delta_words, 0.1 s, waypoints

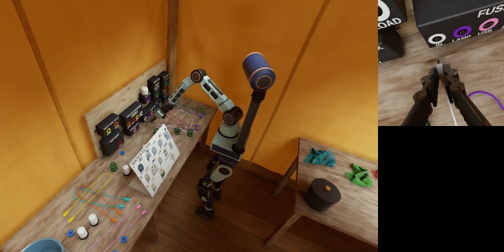R -213 1199 1376, -51 82 24, 42 0 91, 12. Base. Camera 1271, 6 67 74, 100 -9 0

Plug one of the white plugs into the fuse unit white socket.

R up 1 ccw 1 close 12 B500500500
